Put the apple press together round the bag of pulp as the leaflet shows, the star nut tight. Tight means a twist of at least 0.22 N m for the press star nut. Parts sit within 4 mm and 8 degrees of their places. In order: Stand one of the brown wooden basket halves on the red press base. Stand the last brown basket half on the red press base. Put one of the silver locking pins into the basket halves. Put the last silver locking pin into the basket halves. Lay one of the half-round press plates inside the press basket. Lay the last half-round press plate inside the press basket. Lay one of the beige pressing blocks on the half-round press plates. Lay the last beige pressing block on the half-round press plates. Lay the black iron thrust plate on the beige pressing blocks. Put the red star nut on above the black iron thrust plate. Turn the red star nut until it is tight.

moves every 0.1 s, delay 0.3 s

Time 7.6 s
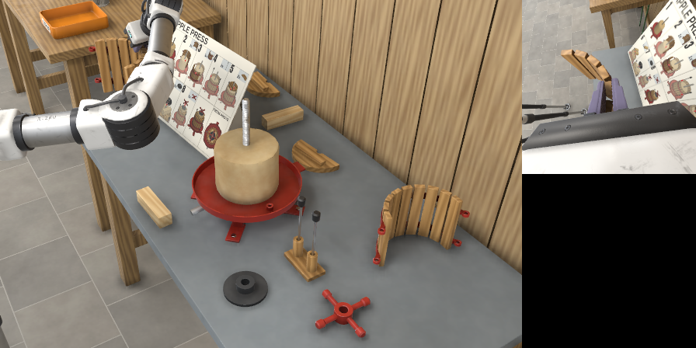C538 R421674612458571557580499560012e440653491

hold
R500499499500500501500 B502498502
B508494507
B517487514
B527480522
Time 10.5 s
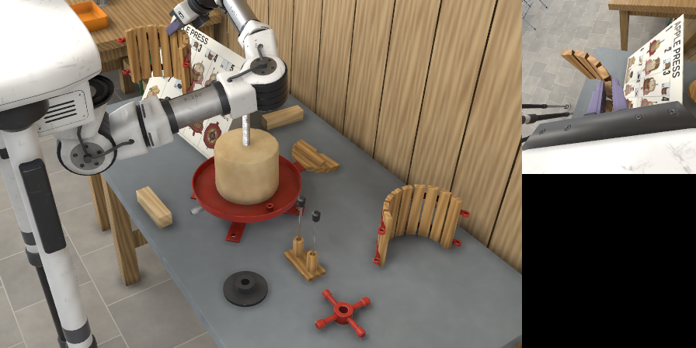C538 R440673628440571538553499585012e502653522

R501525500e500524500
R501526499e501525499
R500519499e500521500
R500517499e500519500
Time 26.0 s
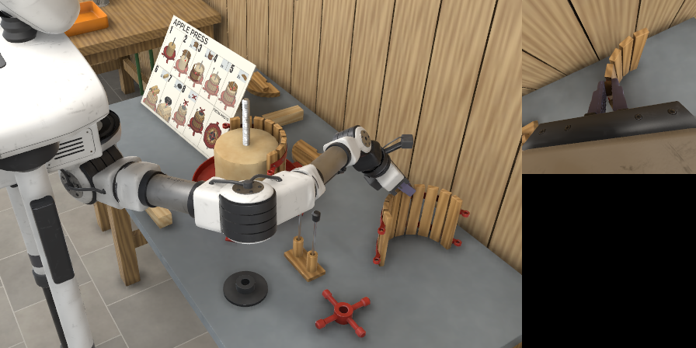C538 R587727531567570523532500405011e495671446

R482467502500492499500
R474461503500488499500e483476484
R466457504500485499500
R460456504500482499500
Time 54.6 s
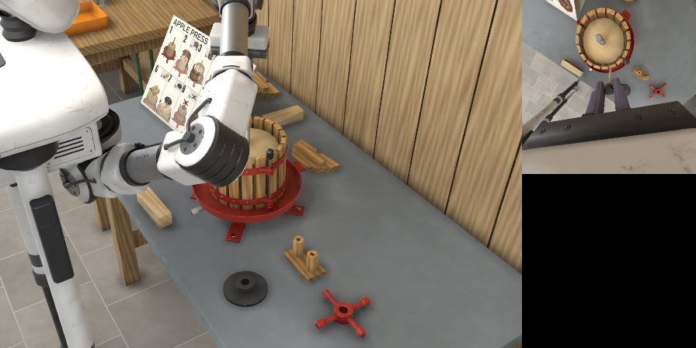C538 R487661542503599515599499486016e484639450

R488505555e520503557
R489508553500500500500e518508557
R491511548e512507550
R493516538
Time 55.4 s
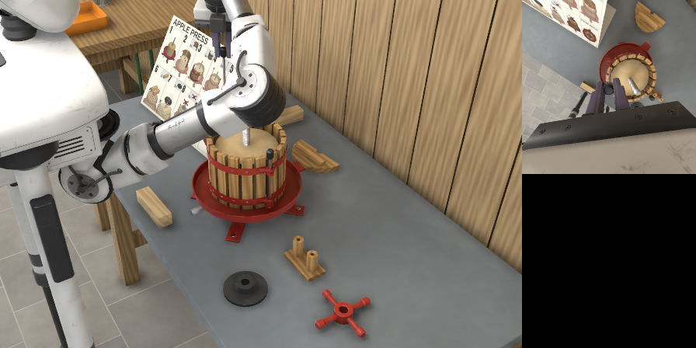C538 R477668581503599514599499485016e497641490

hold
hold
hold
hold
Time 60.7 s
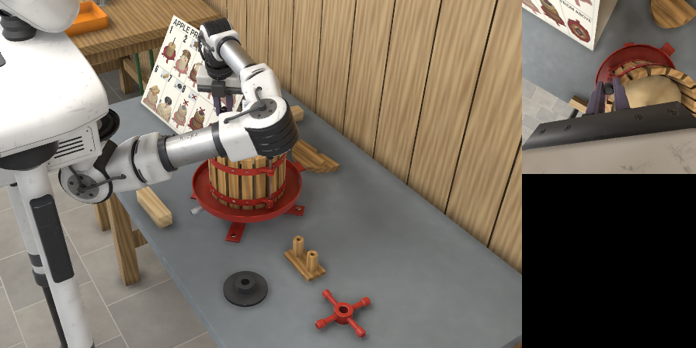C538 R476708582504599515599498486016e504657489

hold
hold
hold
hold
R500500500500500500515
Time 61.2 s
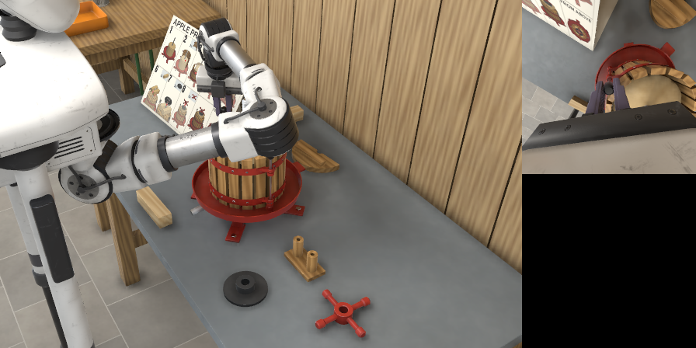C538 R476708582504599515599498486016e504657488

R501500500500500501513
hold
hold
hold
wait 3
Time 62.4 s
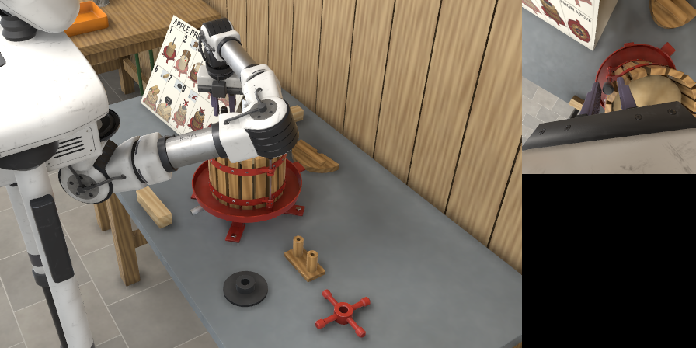C538 R477708582503599515599499486029e504657488

R503478501500499500514
R510478506501497499500
R519482511503494499500
R530490517506490500500
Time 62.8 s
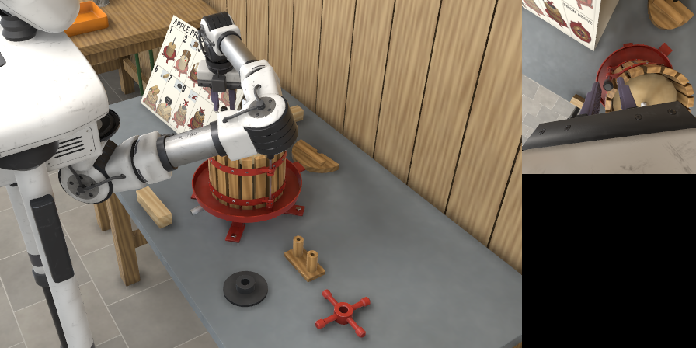C538 R477702583503599515599499487029e503654488

R538498521508488500500
R543506524509486500500
R545510525510485501500
R546514525511485501500
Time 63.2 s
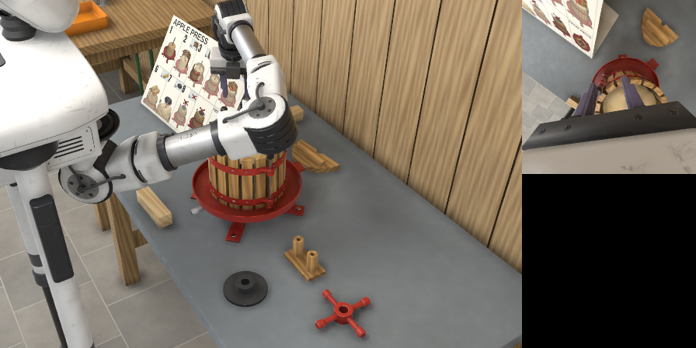C538 R488697589501597523600499499043e504658489

R544517524512486502500
R540523522512486503500
R536528518512486503500
R531535513513486503500
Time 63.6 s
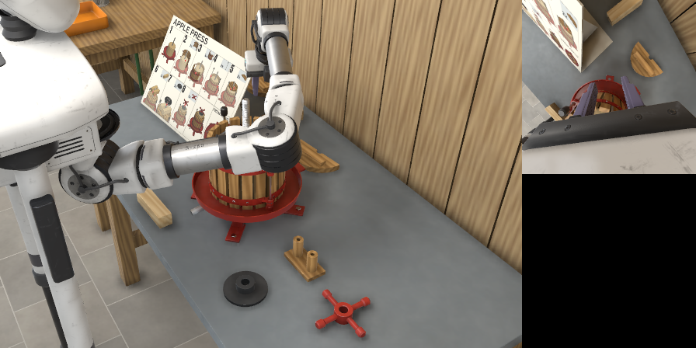C538 R507702599493593536598499521043e507670491

R526540509513486504500
R523545506512486506500
R521546505511486506500
R520545504510486506500
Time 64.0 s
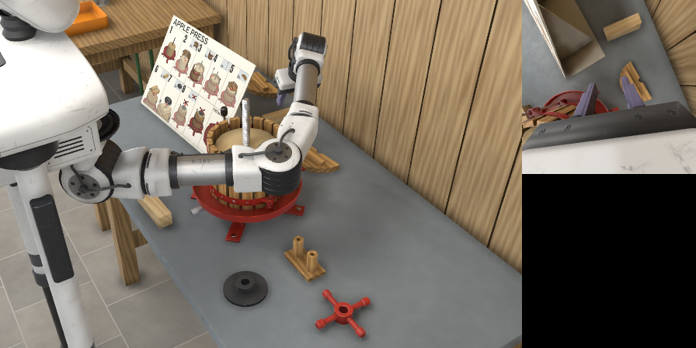C538 R521716605479585549592499540043e508688492

R519542503509487505500
R515535502508490505500
R511526501506493504500
R506514500503496502500
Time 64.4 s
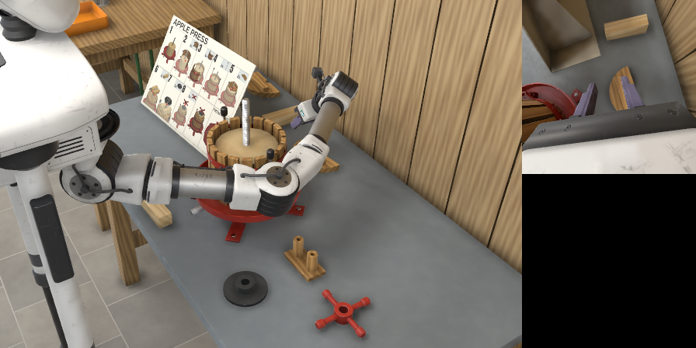C538 R529732607463576554583500556043e507700496

R502505500
hold
R500500500500500500500
hold
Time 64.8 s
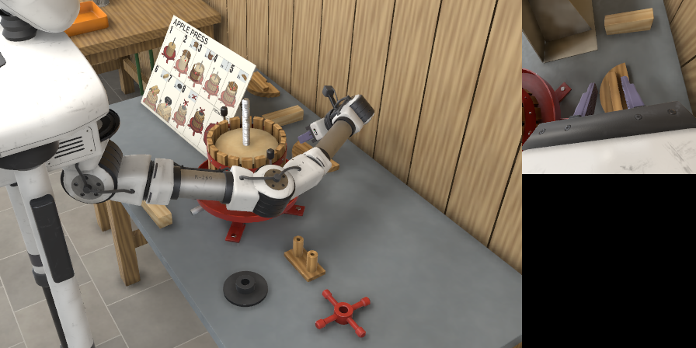C538 R533741608455570556577500563043e505707503

hold
R501504501
R501510501
R501517502500501500500
R501522502
R500525502
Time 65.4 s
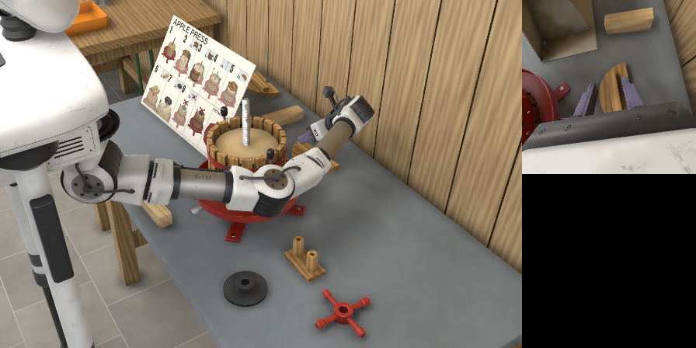C538 R533743608455570556577500563043e504707504

R500524501
R500520501
R500514500
R500508500
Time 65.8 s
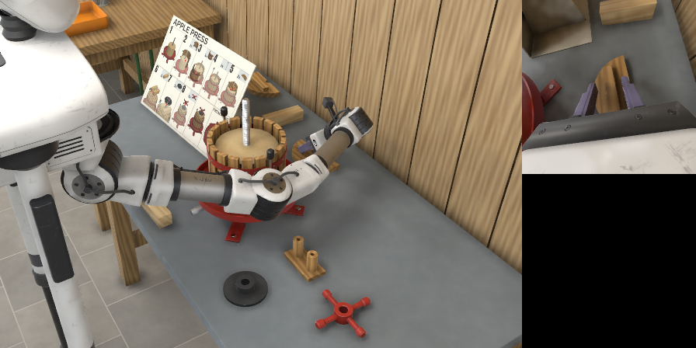C538 R533752609455570556578500563043e503712505

R500505499500501499500
hold
hold
R500504500499500500460
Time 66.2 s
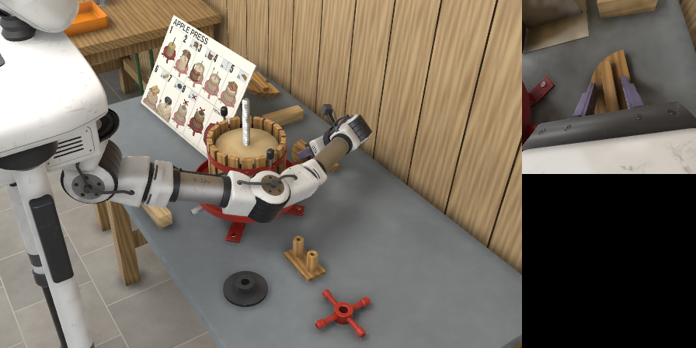C538 R533755609456569557578499562043e502713505

R500504500499500500460
R500504500499500500460
hold
R500504500499500500465
hold
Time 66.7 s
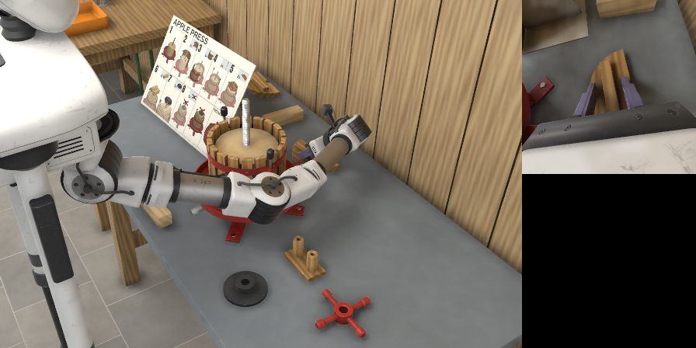C538 R533755609456569557578499562035e502713505

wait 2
R500502500
R500498500
R500493500
R500487500
R500485500
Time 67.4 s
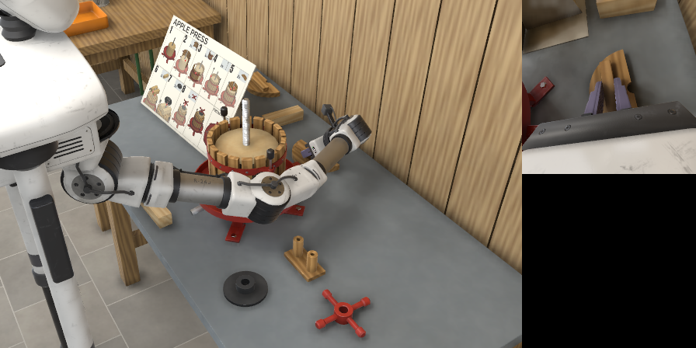C538 R533755609456569557578499562019e502713505

R500487500
R501492500
R501496500
hold
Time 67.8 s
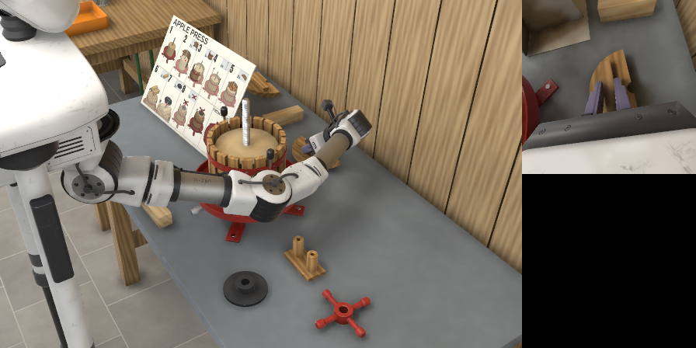C538 R533751609456570556578499562019e503711504

hold
hold
R500496500e499498500
R500489500e499491500
R499480500e500482500
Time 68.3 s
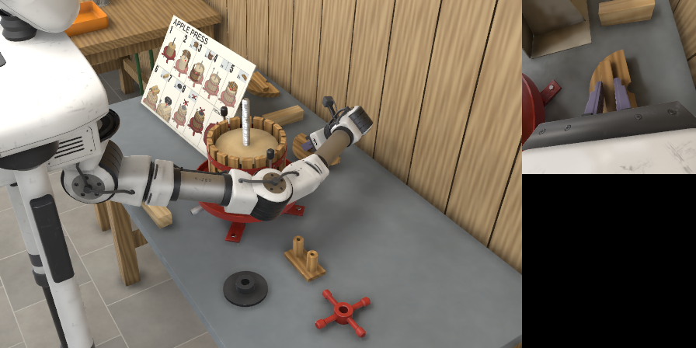C538 R533749609456570556578499562019e503710504

R500474500e501477499
R500475500e501478499
R500478500e500480500
R500480500e500480500
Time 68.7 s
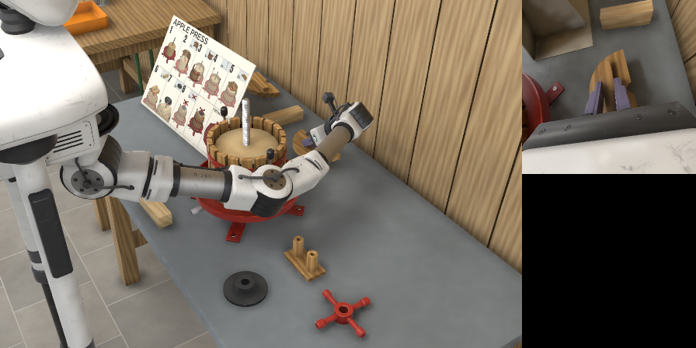C538 R533743609456570556578499562019e503704504

R500480500e500480500
R500481500e500481500
R500481500e500481500
R500481500e500481500
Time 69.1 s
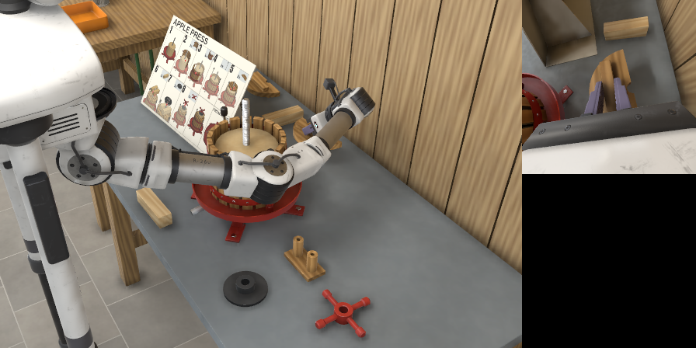C538 R533734609456570556578499562019e504695504

R500481500e500481500
R500483500e499482500
R500488500e499484500
R500494500e499491500
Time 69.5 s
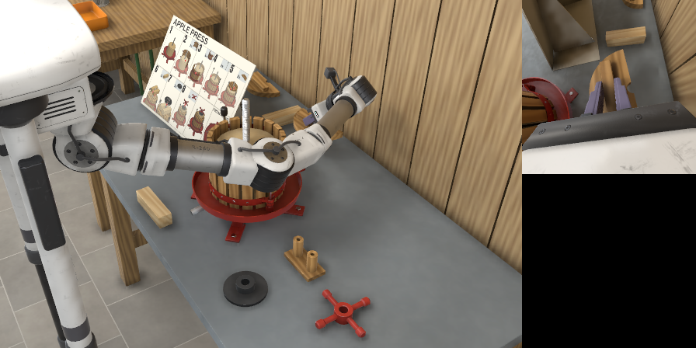C538 R533726609456570556578499562019e504687504

hold
hold
hold
hold
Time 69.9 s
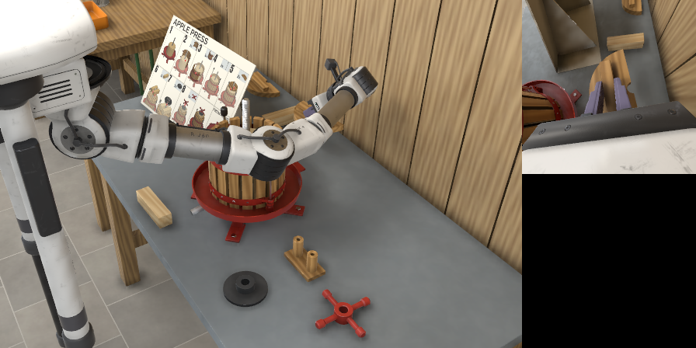C538 R533722609456570556578499562019e503683504

R497494496
R493488493
R488479488
R483471483
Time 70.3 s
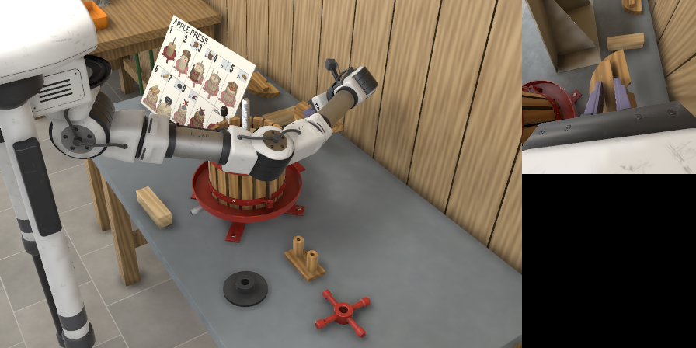C538 R533722609456570556578499562019e503683503

R479463478501500500500
R476459475
R474456473
R474455473
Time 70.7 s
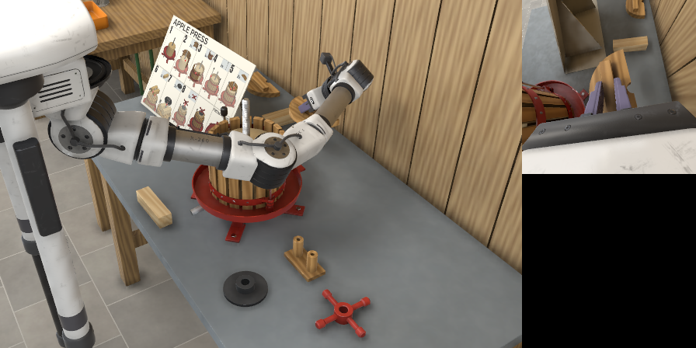C538 R528713603456570556579499562019e505682492

R474455473500500501500
R474456473
R474456473
R474455473
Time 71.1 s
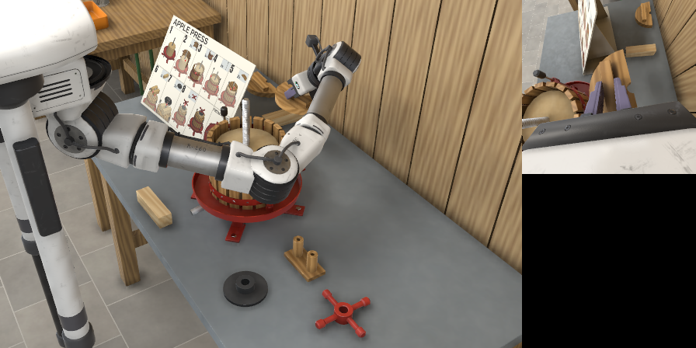C538 R517695592457570557579499562019e505678478

R473457473501500501500
R473460472
R471467469500501501500
R468474467500502501500
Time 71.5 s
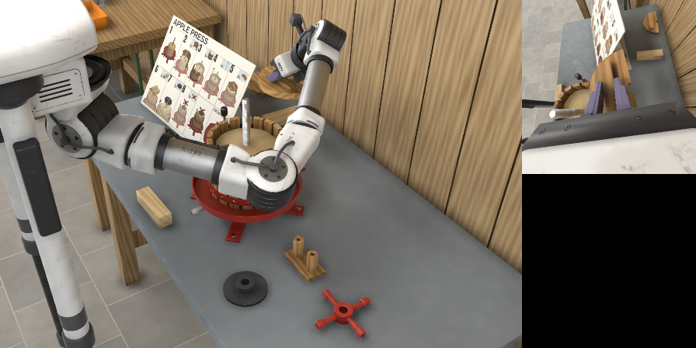C538 R506677580457570557579499561019e504672467

R465484464501502501500
R463493462501503500500
R465503464500503501500
R469512469500503501500
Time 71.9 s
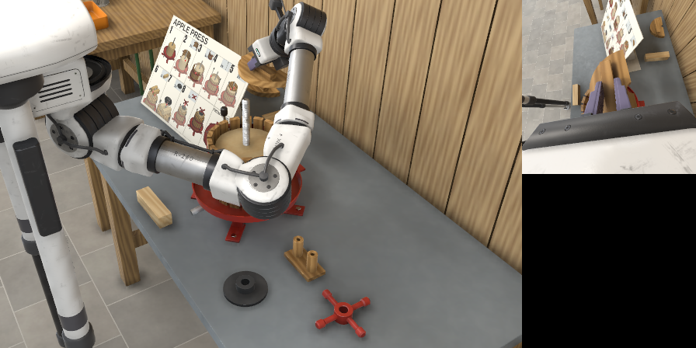C538 R493665567458569558581499559019e499670454

R477524478500503501500
R484535487
R491544495500502500500
R498548500
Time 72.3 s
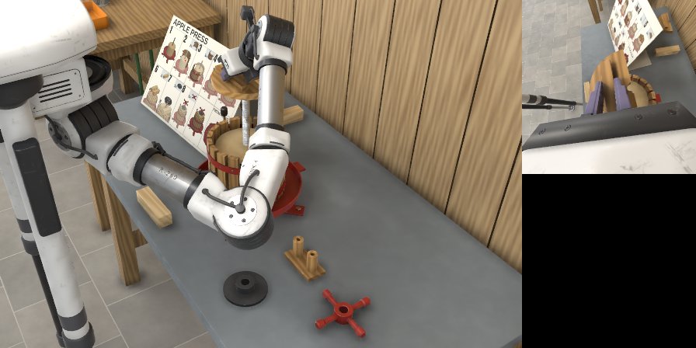C538 R479669553460569561583499555019e490677440

R503545504500501500500
R507539506500501500500
R509530506
R509521505
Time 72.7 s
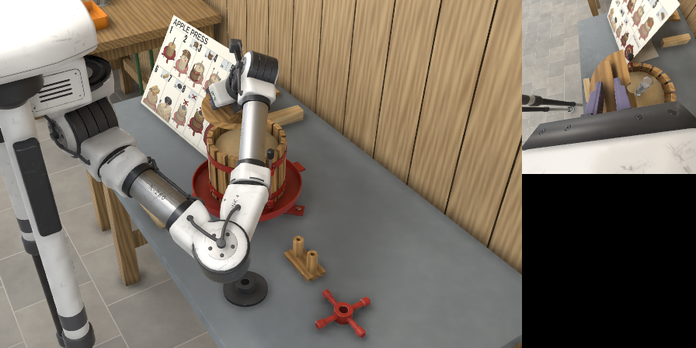C538 R476685551462569562585499553019e483688437

R505510503
R502503501
hold
hold
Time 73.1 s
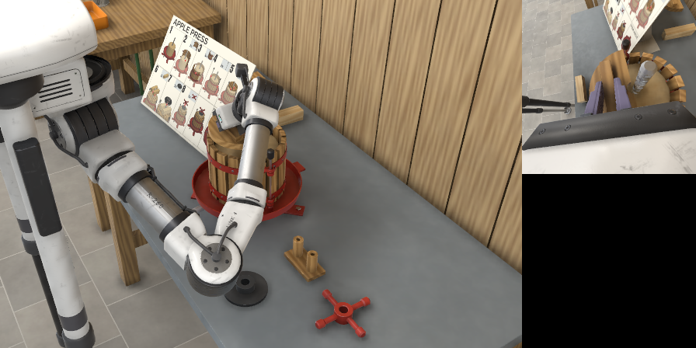C538 R480699554462569562585500552019e480695438

hold
R500500500
R501501501499500500500
R502503501
R503504502499499500500
R503505502
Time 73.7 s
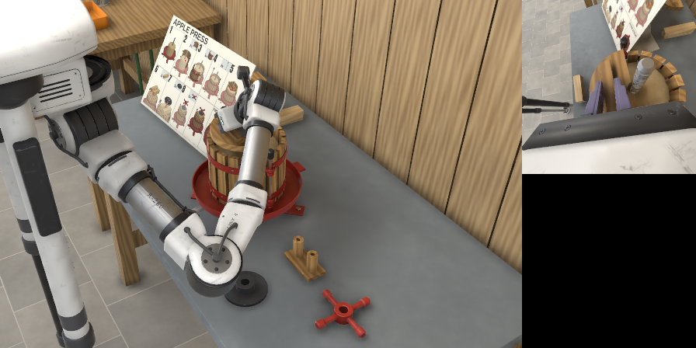C538 R480699554462569562585500552019e480695438

R503504502499499499500
R503504501499500499500
R503505500
R502506500
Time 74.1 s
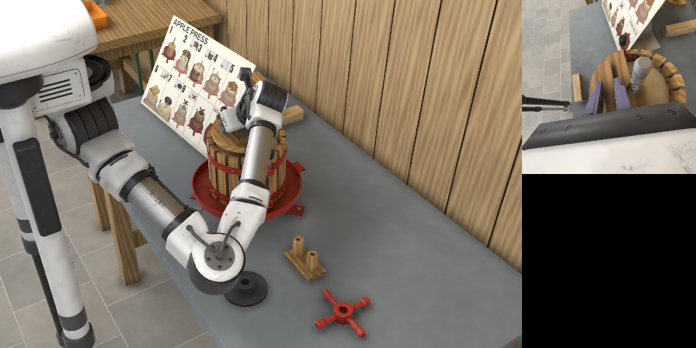C538 R481701555461570560584500554019e481695439

R502506499
R502505499
R502505499
R502506499
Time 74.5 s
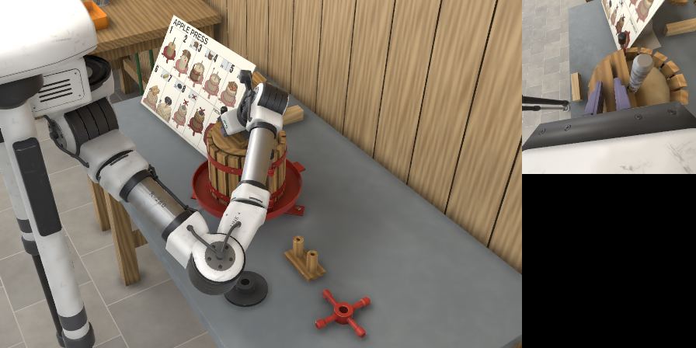C538 R481703555461570560584500554019e481696439

R500500500500500500500
R501500499
hold
hold
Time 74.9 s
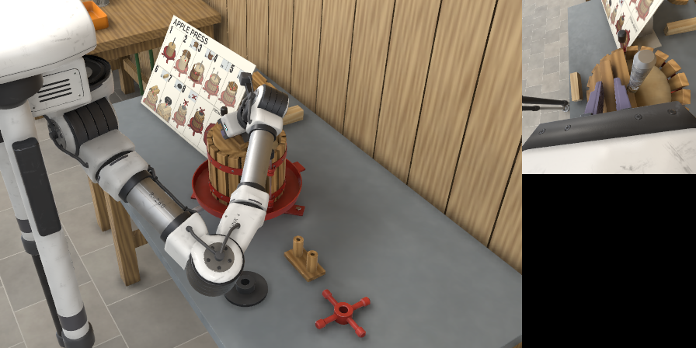C538 R481704555461570560584500554019e480696439

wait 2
R502499499499501500500
R502497499
R502496499
R502495498
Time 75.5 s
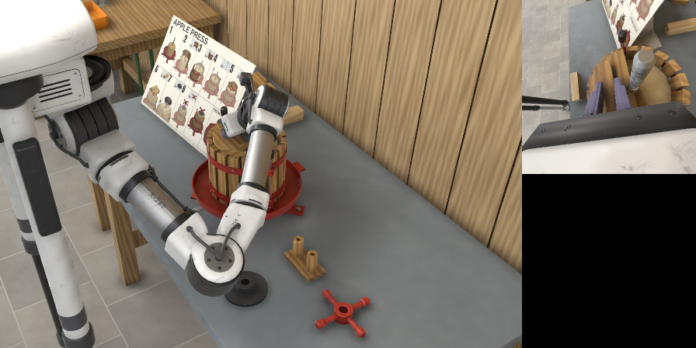C538 R481704555461570560584500554019e481696439

R502496498500501499500
hold
hold
hold
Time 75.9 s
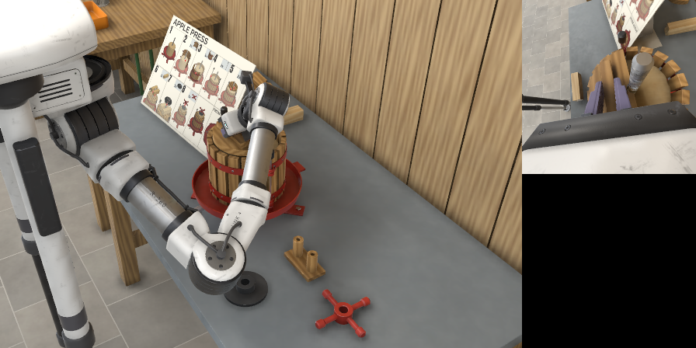C538 R481703555461570560584501554019e481696439

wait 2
R503497498499502498500
hold
R504499498499502498500
R504502498
R504504498
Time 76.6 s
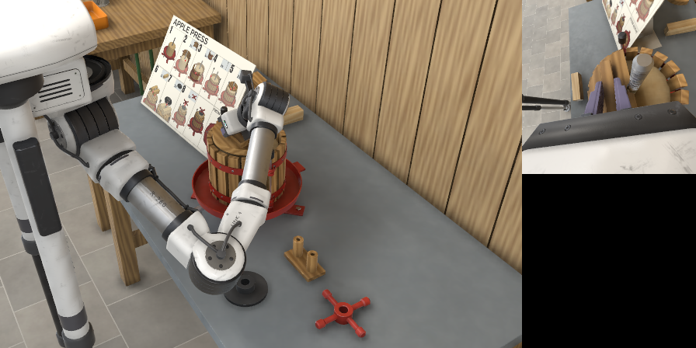C538 R481703555462571559584500554019e481695439

R504506497
R504506497
R504506497
R500500500500500500500
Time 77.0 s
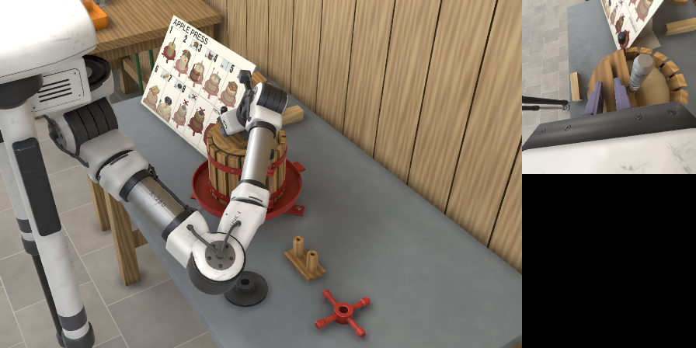C538 R481704555462571560584500554019e481696439

hold
hold
hold
hold
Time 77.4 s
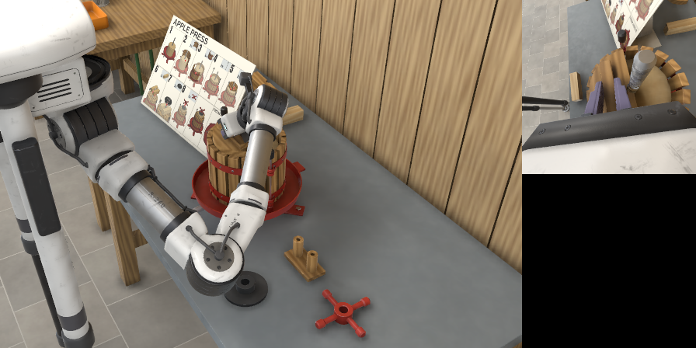C538 R481704555462570560584500554019e481696439

hold
R501498499
R501497499
R500496499
R500496500
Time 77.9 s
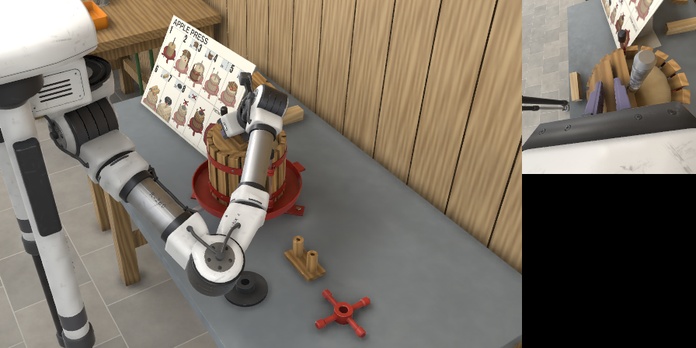C538 R481704555462570560584500554019e481696439

R501497500
R501498500
hold
hold
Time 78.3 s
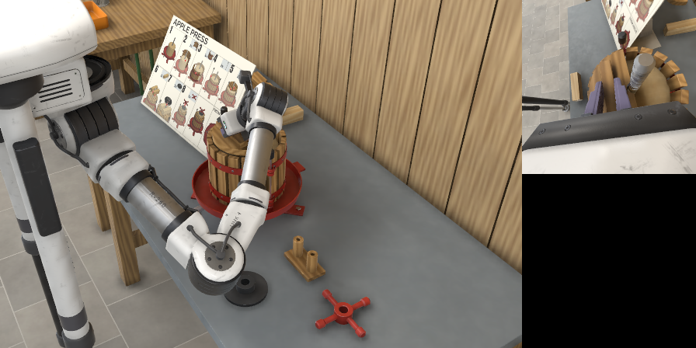C538 R481703555462570560584500554019e481695439

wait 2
R502499499499502500500
R502500499
R502502498
R502504498
R502506499
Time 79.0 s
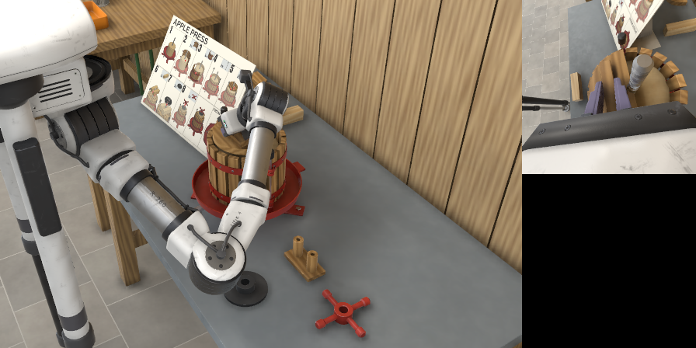C538 R481703555462570560585500553019e481695439

R502506499
R502506498
R501500499500500500500
hold
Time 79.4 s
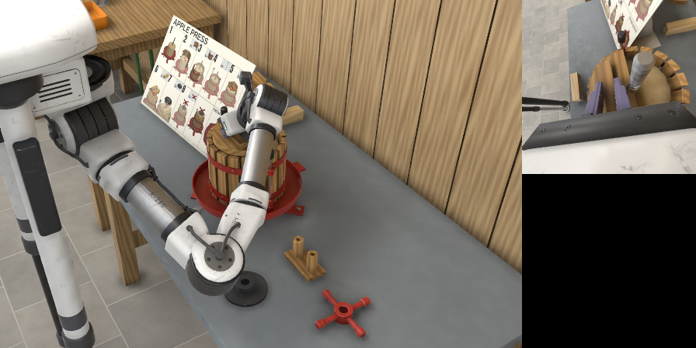C538 R481704555462570560585500553019e481696439

hold
hold
R501500499499501500500
hold
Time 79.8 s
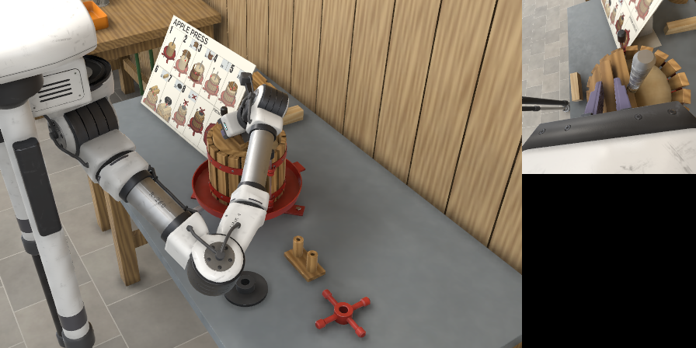C538 R481704555462570560584500554019e481696439

R502500499499501499500
R502498498499501499500
R502497498
R502496498
R502495498
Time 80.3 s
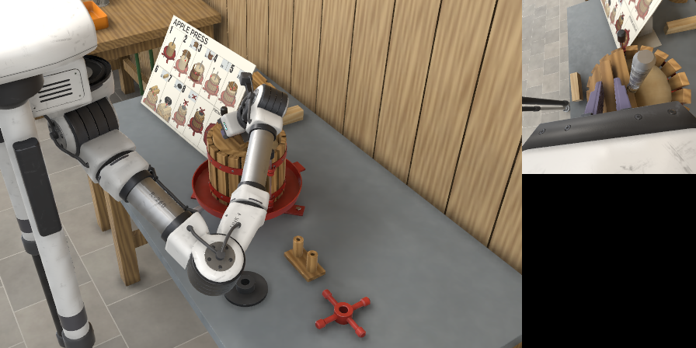C538 R481704555462571560585501553019e481696439

hold
hold
R503499499
hold
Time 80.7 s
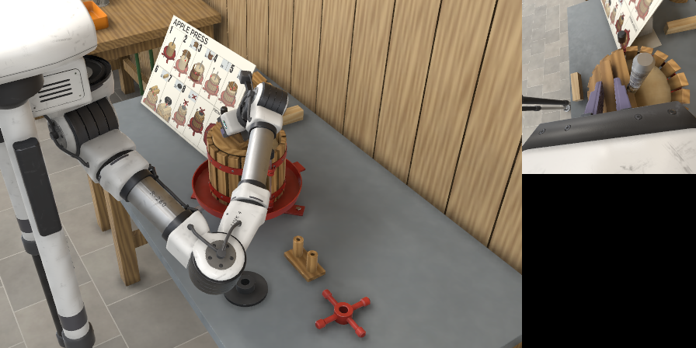C538 R481703555462571559585501553019e481695439

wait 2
R503499498500502499500
R504499498500503500500
R504500498
R504503498
R504505498
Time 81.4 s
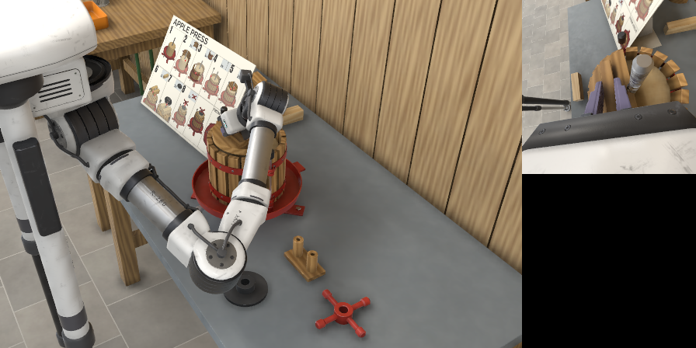C538 R481703555462570560585501553019e481695439

R504506498
R504506498
R500500500500500500500
hold
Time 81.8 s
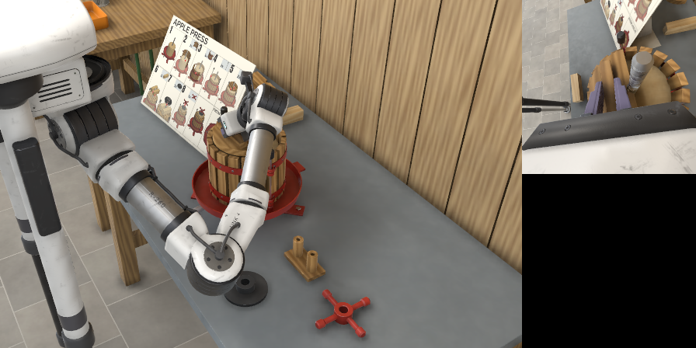C538 R481704555462570561585501553019e480696439

hold
hold
hold
hold
